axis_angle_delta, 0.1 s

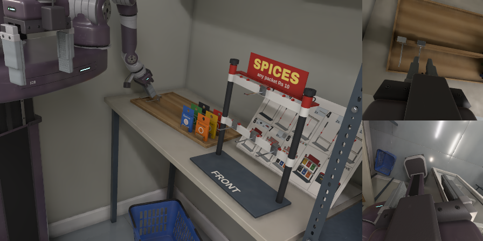R 296 -185 419, 1 1 -100, 0 -100 -1, 94. L 0 657 77, 21 50 -84, 93 -36 2, 22. Base. Camera 767 -573 601, -40 82 -41, 88 47 10

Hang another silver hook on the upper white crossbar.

right position: 0.0 0.0 0.0; rotation: -0.98 -0.22 -0.01 0.1
left position: -0.8 0.6 -0.3; rotation: 0.33 0.60 0.73 0.6
base: 0.0 0.0 0.0
